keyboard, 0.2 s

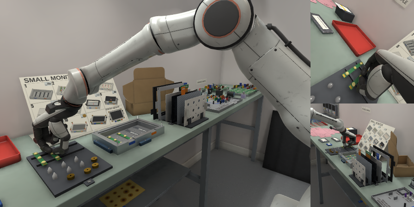R -360 323 578, -3 100 1, -95 -4 32, 0, tips 24 51 155, 26 78 157, 9 62 105, -14 57 94, -30 55 84. Base. Camera 339, 0 25 97, 100 2 0

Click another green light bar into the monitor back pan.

> r1 thumb 0 4 -1 index 0 0 -1
